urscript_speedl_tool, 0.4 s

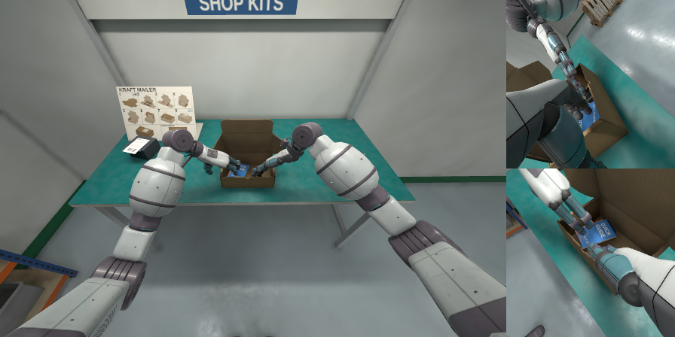R 79 572 415, -13 78 -62, -53 47 70, 35, tips 72 128 92, 38 177 119, 6 189 126. L -139 587 512, 3 96 29, -100 4 -2, 95, tips 22 0 153, 30 -116 154, 6 -116 154. Base. Head 0 48. Camera 1457, 0 74 67, 100 0 0

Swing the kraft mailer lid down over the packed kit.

speedl(in_tool([0.000, 0.000, 0.000, 0.00, 0.00, 0.00]), a=5) # right
rq_move(187) # right
set_thumb([0.000, 0.000, 0.000]) # right
set_index([0.000, 0.000, 0.000]) # right
set_middle([0.000, 0.000, 0.000]) # right
speedl(in_tool([0.000, 0.001, -0.087, 0.00, 0.00, 0.00]), a=5) # left
rq_move(50) # left
set_thumb([0.000, 0.000, 0.000]) # left
set_index([0.000, 0.000, 0.000]) # left
set_middle([0.000, 0.000, 0.000]) # left
set_base([0.000, 0.000, 0.000])
set_head([0.00, 0.00])
